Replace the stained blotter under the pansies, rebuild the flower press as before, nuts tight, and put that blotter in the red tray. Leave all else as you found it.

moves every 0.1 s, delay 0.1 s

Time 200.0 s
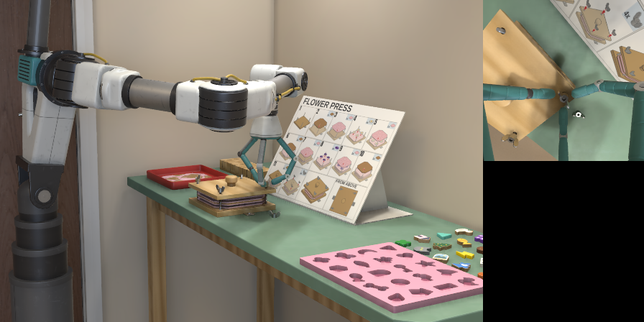C512 R515627745500600500573500432030t500478667i519511668m481510668e487560661

R502481486500482500500
R504488476500470500500
R506494468500460500500
R508497463500454500500e482494471
R508501463500453500500
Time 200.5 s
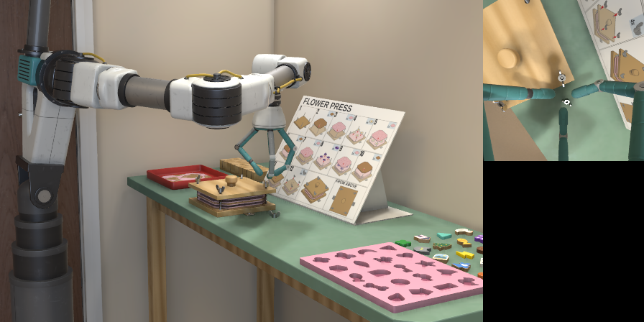C512 R517622735500600500595500469030t500478667i519511668m481510668e483558653

R507506465500455500500
R505518472499464500500
R503533482499476500500
R501540492
R499539498
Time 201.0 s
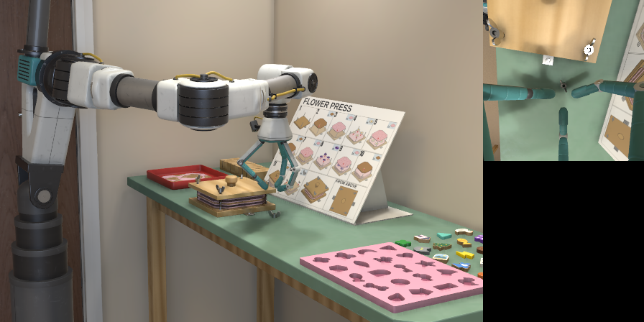C512 R520629724500600500599500515030t500478667i519511668m481510668e478558646

R498528500500499499500
R498515501
hold
hold
hold
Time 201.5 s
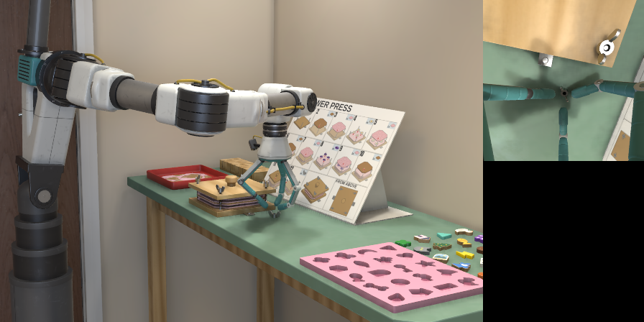C512 R520639724500600500599500517030t500478667i519511668m481510668e477561646

R499502501500506500500
R499505501500511500500
R499511501500511500500
R499514501
R499514501
R499510501500500500500
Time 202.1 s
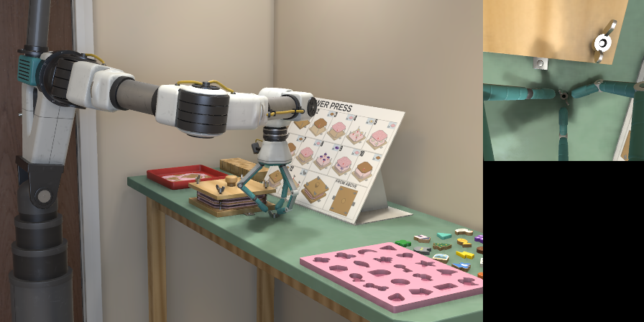C512 R520643724500600500600500506030t500478667i519511668m481510668e478562646

R499506500
hold
hold
Rt500502501i497499500m503499500
Rt500504501i495498500m504498500
